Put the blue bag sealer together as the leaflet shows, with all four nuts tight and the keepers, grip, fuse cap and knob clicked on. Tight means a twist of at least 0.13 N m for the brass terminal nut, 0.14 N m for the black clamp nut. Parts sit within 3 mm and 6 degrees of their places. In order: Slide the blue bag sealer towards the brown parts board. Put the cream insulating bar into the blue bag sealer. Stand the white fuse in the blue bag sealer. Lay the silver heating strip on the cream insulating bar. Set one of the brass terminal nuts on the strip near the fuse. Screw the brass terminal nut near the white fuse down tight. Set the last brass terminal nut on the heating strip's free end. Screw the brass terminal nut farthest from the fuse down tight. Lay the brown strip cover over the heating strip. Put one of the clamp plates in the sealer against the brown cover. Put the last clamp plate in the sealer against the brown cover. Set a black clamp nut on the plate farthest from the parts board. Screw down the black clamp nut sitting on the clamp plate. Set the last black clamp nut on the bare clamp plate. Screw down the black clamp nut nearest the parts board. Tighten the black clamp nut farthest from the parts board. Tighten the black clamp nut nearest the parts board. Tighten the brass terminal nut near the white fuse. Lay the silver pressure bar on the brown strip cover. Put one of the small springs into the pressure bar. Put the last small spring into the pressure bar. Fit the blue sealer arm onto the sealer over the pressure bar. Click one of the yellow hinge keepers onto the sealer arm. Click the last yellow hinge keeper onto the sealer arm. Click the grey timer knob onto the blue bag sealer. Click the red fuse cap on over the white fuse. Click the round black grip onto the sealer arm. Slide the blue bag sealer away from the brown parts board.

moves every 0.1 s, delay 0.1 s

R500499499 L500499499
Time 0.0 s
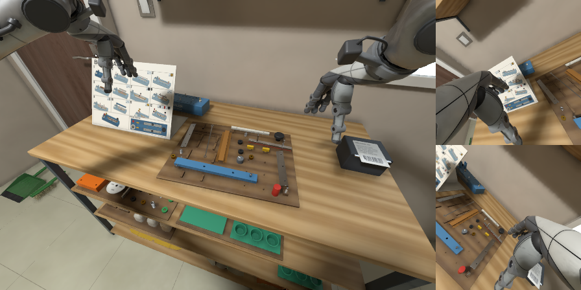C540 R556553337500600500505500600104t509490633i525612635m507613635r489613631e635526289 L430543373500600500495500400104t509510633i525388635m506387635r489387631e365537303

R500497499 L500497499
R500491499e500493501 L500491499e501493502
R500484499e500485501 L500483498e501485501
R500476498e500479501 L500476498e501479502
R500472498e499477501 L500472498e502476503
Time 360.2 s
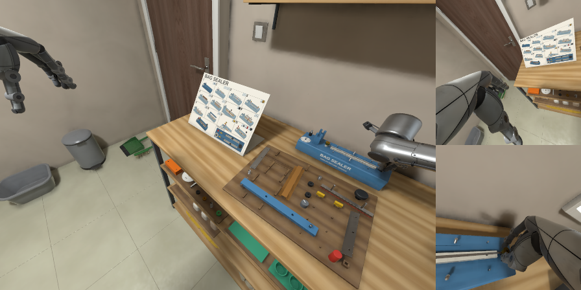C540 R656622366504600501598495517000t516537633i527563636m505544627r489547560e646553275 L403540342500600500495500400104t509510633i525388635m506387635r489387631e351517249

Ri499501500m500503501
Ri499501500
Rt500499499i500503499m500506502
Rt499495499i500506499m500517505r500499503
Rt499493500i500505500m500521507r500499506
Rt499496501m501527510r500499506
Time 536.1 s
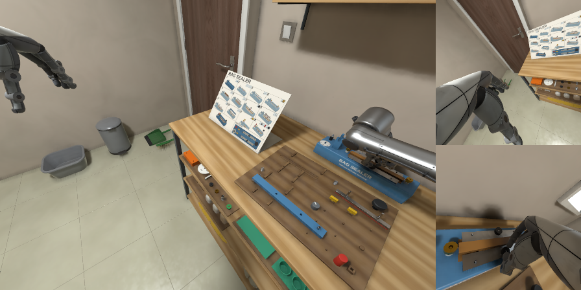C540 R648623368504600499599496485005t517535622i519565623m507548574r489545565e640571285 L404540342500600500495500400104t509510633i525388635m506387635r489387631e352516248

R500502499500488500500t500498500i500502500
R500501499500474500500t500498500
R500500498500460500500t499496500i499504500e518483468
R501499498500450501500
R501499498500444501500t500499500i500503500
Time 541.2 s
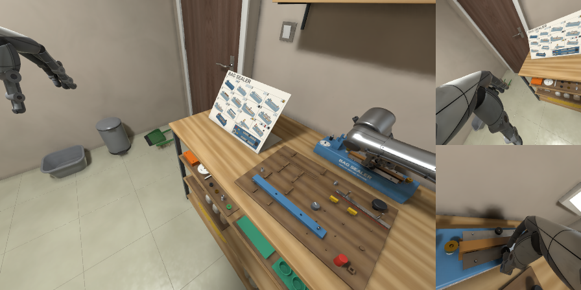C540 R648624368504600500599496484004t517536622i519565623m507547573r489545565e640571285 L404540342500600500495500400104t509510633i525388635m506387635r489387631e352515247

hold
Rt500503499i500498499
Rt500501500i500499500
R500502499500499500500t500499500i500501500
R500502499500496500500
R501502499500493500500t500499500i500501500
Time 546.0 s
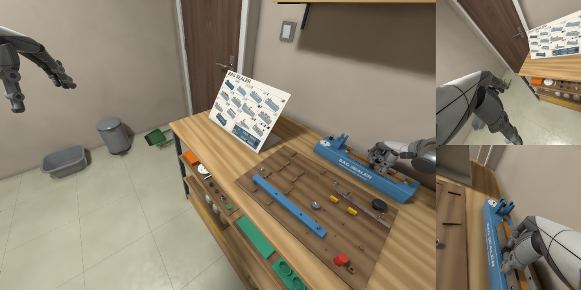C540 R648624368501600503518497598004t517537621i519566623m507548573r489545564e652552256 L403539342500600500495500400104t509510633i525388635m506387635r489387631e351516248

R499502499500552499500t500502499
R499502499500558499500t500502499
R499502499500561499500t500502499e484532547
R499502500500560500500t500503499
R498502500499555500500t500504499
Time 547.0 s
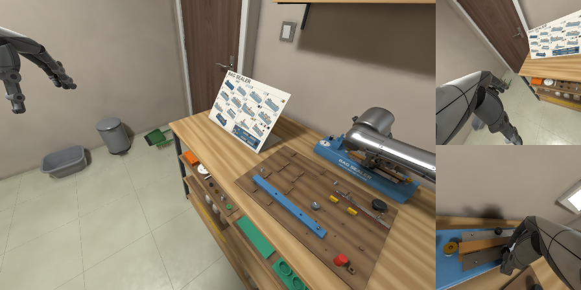C540 R648624368504600500599496484004t517535621i519565623m507548573r489545565e640571285 L404540342500600500495500400104t509510633i525388635m506387635r489387631e351516247

R500502499499499500500t500503499i500498500
R500502500499498500500t500501500i500499500
R500502499500497500500t500499500i500501500
R500502499500493501500
R500501499500480501500t500498500i500501500
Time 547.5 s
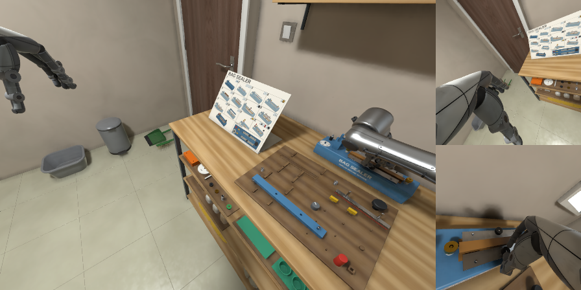C540 R648624368505600499599495486005t517535621i519565623m507548573r489545565e640571285 L404540342500600500495500400104t509510633i525388635m506387635r489387631e351516248

R501500499500466500500i500501500
R501500498500453500500t500497500i500503500
R501499498500445500500e521473454
R500499498501442501500t500498500
R500499499501442501500i499501500m500500501r500500501
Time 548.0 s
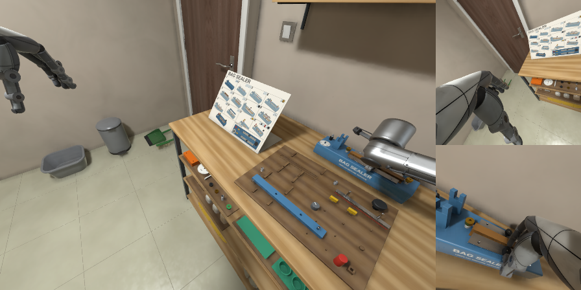C540 R648624368505600501582496557010t517532621i519569623m507548574r489545565e649560265 L403539342500600500495500400104t509510633i525388635m506387635r489387631e351516248

R500498499501444501500i499502501m500500504r500499504
R501498499501448502500t500500501m500499504r500499504e504472483 Le499503504
R501498499501454502500m500500502
R502497500502461501500m500500502r500500502
R502497500502465501500t500499500m500500502
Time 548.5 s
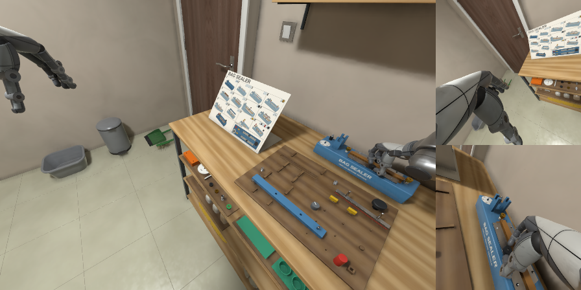C540 R648625368501600502511498599012t516531622i518571624m507547577r489544569e651550257 L403540342500600500495500400104t509510633i525388635m506387635r489387631e351516248

R501497500501466501500m500500502
R499497501500463501500r500500501e498524517
R498498501500460501500m500500501e495539521
R499500499499457501500 Le499503503
R499499500499456501500
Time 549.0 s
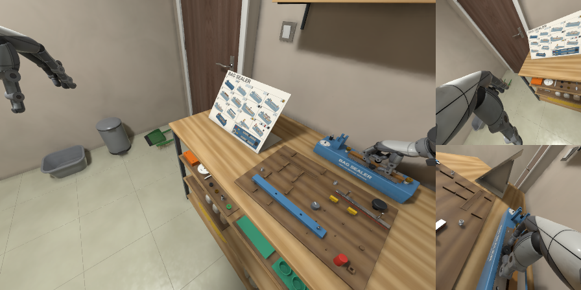C540 R648624369499600504448496586013t516530622i518571624m507547579r489544571e650555263 L403539342500600500495500400104t509510633i525388635m506387635r489387631e351516248

R498497500500462501500
R497499499499478501500
R498498498499492500500
R499499498
hold
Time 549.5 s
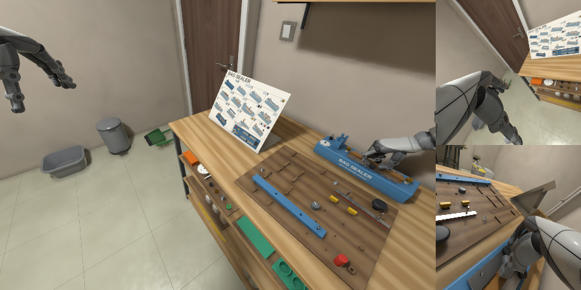C540 R648624369496600503413495549013t516530622i518571624m507547580r489544571e645564277 L404540342500600500495500400104t509510633i525388635m506387635r489387631e351516247

hold
Rt500502500i500497500
Rt501505500i501495500
Ri501495500
Rt501505500i501495500
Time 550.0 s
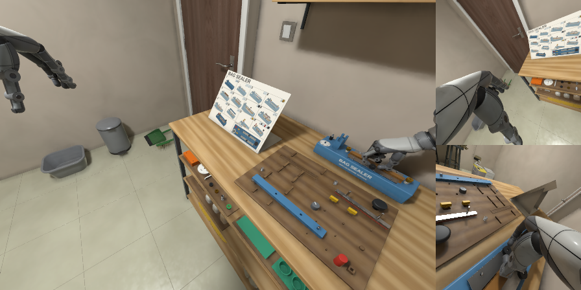C540 R648624369496600502413496549009t517532622i518569624m507547580r489544571e644564277 L403539342500600500495500400104t509510633i525388635m506387635r489387631e351516248

Rt500501500i500499499
Rt500503499i500496498r500500499
Rt500507498i501492496m500500497r500500497
Rt501509497i502489496
R499499498500506500500t501508497i502490496m500500496r500500497
R500499498500522500500t501509497i502490496m500500497r500500497
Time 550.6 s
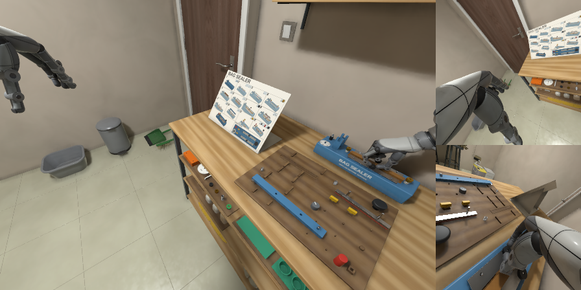C540 R648624369497600502413496550004t517536622i519566623m507547577r489544568e644564277 L403539342500600500495500400104t509510633i525388635m506387635r489387631e351516248

R500499498500535500500t500509497m500500497r500500497
R501499497500542500500t501508497i501492497m500500497r500500497
R501501497500543500500t500506498i500494498m500500497r500501497e511474467
R500501497501541500500
R500501497501538500500t500506498m500501498r500501498
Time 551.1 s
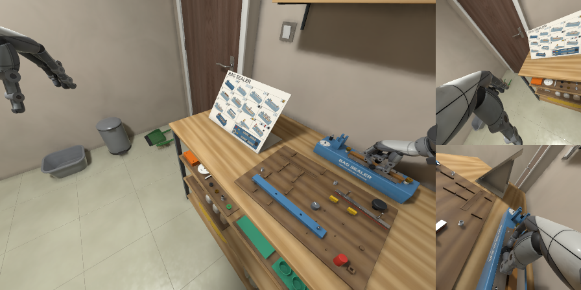C540 R649624369500600502468497595003t517536622i519565623m507547572r489544563e651553260 L404540342500600500495500400104t509510633i525388635m506387635r489387631e351516248

R499502498501536500500
R498502498501537500500e501499494
R498502498501541500500t500507498i501493498m500500499r500501500
R498502498501545500500
R498502498501551500500
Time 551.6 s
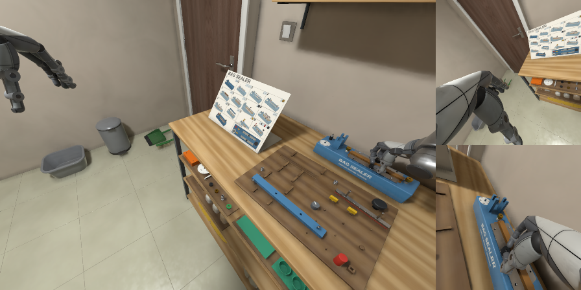C540 R648623368502600503537497593004t517536622i519565623m507548570r489546562e652553257 L403539342500600500495500400104t509510633i525388635m506387635r489387631e351516248

R498502499501556500500t500503499i501496499m500500501
R499502500500559500500t500503499m500500502r500499502
R499502500500560500500e480532552
R498502500499557499500t500505499m500500502r500499502
R498502500499552499500
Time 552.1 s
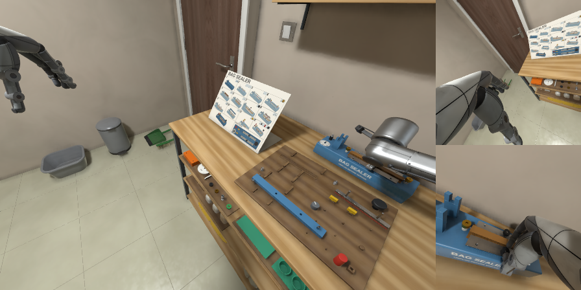C540 R648624368503600502597496526004t517535622i519564623m507548571r489545564e647565271 L403540342500600500495500400104t509510633i525388635m506387635r489387631e351517248

R498502500498536499500t500506498i500499499r500500501
R499502500498517499500t500506498m500500501
R500502500499505500500t500505499
Rt500504499i500497500
Rt500504499
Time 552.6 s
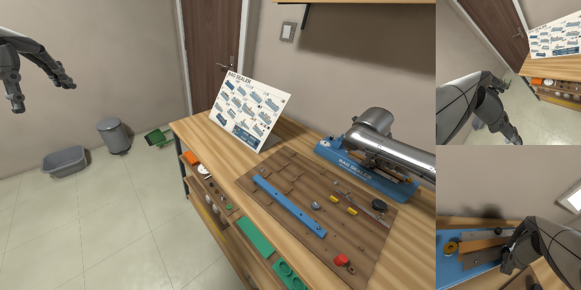C540 R648624368504600499599496484004t517536622i519565623m507548573r489545565e639572285 L404540342500600500495500400104t509510633i525388635m506387635r489387631e352516248

Rt500502500i500499500
R500502499500499500500t500500499i500500499
R500502499500497500500t500499500i500501500
R500502499500495500500i500501500
R501501499500486500500t500498500i500502500
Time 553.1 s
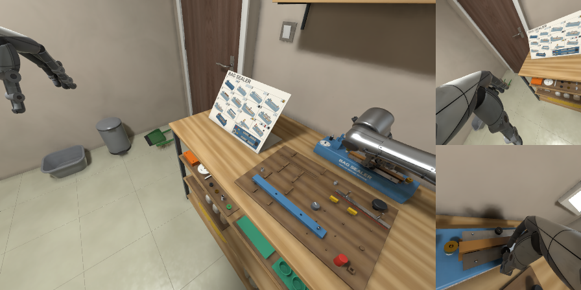C540 R648624368504600499599496486005t517535621i519565623m507548573r489545565e640572285 L404540342500600500495500400104t509510633i525388635m506387635r489387631e351516248

R501500499500472500500t500498500i500503500e514487477
R501499498500458500500t500496500i500504500
R501499498500448501500i500502500
R501499498501442501500
R500499499501441501500i499501500m500500503r500499502e515470457
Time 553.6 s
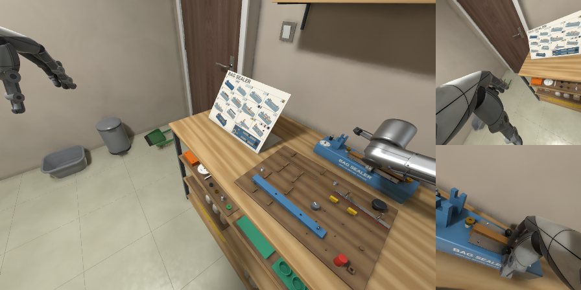C540 R648625368504600501581496559011t516531621i519569623m507548573r489545565e649563266 L403540342500600500495500400104t509510633i525388635m506387635r489387631e351516247

R500498499501443501500t500500501i499501501m500499505r500499504 Le498506506
R500498499501447501500m500500505r500499505
R500498499502451502500i500501501e502475490 Le499507506
R501497500502458502500m500500502r500500502
R502496500502464501500
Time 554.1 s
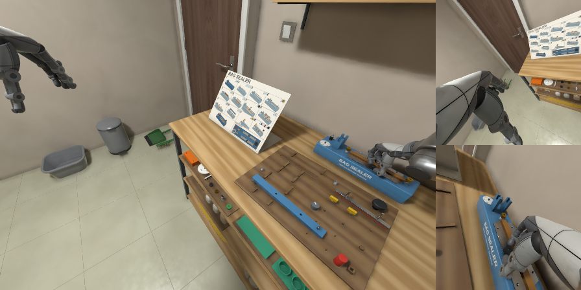C540 R648625368501600503509497600012t516531622i518571624m507547579r489543570e652551257 L403540342500600500495500400104t509510633i525388635m506387635r489387631e351516248

R501498500501467501500
R500497501500464501500t500499500e497516514
R498497501500461500500e495536520
R498499500500458501500 Le499504504
R500500499499456501500
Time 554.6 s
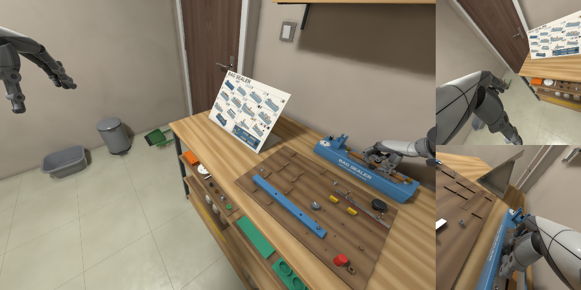C540 R648625369499600504447496585013t516530622i518571624m507547580r489544571e651555262 L403540342500600500495500400104t509510633i525388635m506387635r489387631e351516247

R499499500499457501500
R497497500499471501500
R497498499499488501500
hold
hold
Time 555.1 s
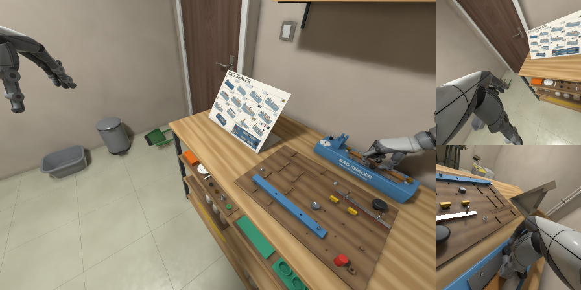C540 R648624369496600503413495549013t516530622i518571624m507547580r489544571e644565277 L404539342500600500495500400104t509510633i525388635m506387635r489387631e351516247

hold
hold
Rt500503500i500496500
Rt501505500i501494500
Rt501505500
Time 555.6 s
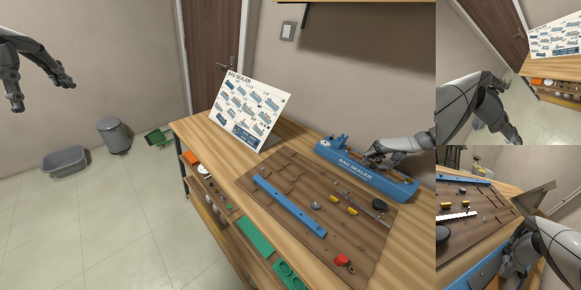C540 R648624369496600502413496549010t517531622i518569624m507547580r489544571e644565277 L404539342500600500495500400104t509510633i525388635m506387635r489387631e351516248

Rt501505500i500499499
Rt500501500i500498499
Rt500504499i501494498m500500499
Rt501507497i502490496m500500497r500500497
Rt501509497i502488495m500500496
R500499498500507500500t501509497r500500497
R500499498500523499500t500506498i501493497m500500497r500500497
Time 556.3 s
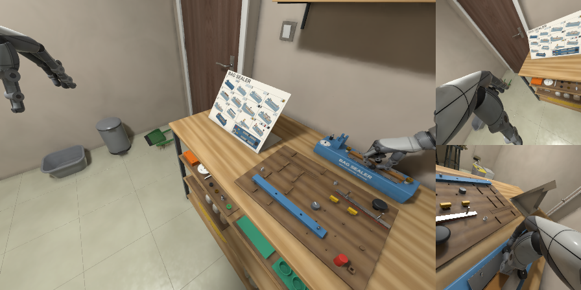C540 R648624369496600502413496549005t517536622i519566624m507547577r489544568e644565277 L404539342500600500495500400104t509510633i525388635m506387635r489387631e351516247

R500500498500537499500t500504499i500496499m500500497r500500497
R501500497501543500500t500504499m500500497r500501498e515475460
R501501497501543500500t500504499 Le498504504
R500501498501541500500t500504499m500501500
R499502498501539500500t500503499
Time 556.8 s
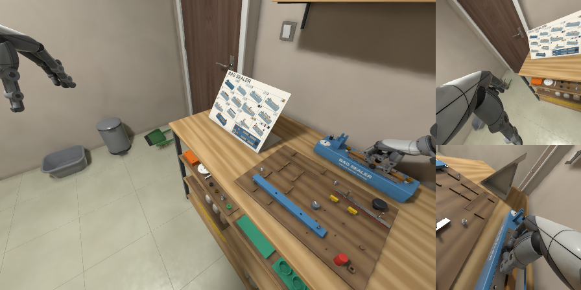C540 R649623369499600503456497590003t517537622i518566623m507547572r489544565e651555262 L403539342500600500495500400104t509510633i525388635m506387635r489387631e351516248

R499502498501537501500t500503499m500500501
R498502498501537500500t500503499
R498502498501542500500t500504499e500512501
R498502498501547500500
R499502499501552500500
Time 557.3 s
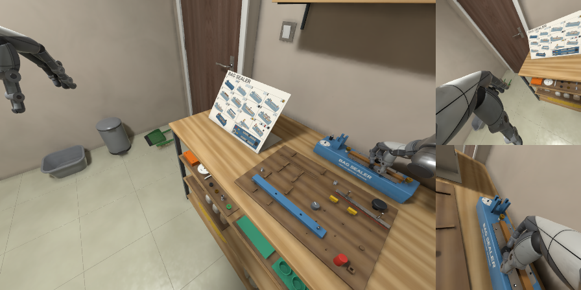C540 R648624368501600503524497597003t517537622i518565623m507547573r489545565e652552256 L403540342500600500495500400104t509510633i525388635m506387635r489387631e351516248

R499502499500557499500
R499502500500560499500e485531544
R498502500500560499500
R498502501499555499500
R498501501499549500500t500506498i500499500
